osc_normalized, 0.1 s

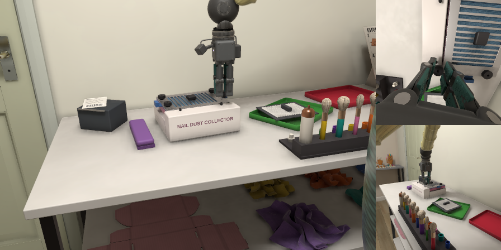R 708 -48 130, 0 0 -100, 90 -44 0, 22. Base. Camera -50 513 387, 81 -46 -37, -51 -86 -4

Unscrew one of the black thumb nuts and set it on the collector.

[-0.022, 0.014, -0.003, -0.006, 0.003, -0.299, 0.67, 0.000, 0.000, 0.000]
